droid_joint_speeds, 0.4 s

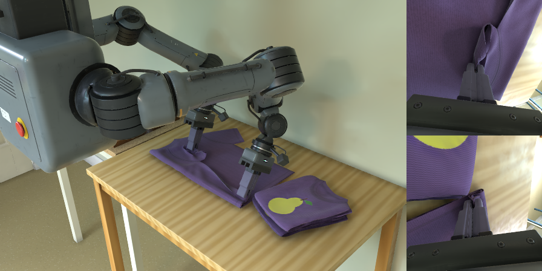R joints 94 24 -128 82 -75 37 51, 400 -220 28, -57 0 -82, -82 0 57, 5. L joints 94 3 -130 65 -67 42 -120, 478 90 27, -42 0 -91, -91 0 42, 3. Torso joints 527. Base. Camera -356 -935 777, 57 67 -47, 74 -67 -5

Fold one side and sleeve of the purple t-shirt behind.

[0.00, 0.00, 0.00, 0.00, 0.00, 0.00, 0.00, 0.83, 0.01, 0.01, 0.00, 0.01, 0.00, 0.00, 0.00, 0.83, 0.000, 0.000, 0.000, 0.000]
